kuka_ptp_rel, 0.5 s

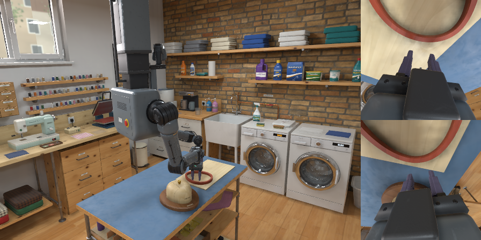R joints 12 -6 -30 74 -16 -87 7, 431 6 73, 0 0 -100, 65 -76 0, 40. L joints 42 3 -15 32 -37 -69 -94, 603 189 74, 0 0 -100, -67 75 0, 41. Torso joints 609. Base. Camera -586 -1269 903, 56 80 -23, 81 -58 -3

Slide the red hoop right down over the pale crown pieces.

R: PTP_REL {A1 -0.14, A2 -0.07, A3 0.05, A4 0.51, A5 0.33, A6 -0.45, A7 -0.36}
L: PTP_REL {A1 -0.31, A2 0.01, A3 0.37, A4 0.84, A5 -0.40, A6 -0.63, A7 0.26}
SET_torso({t1 -14.8})
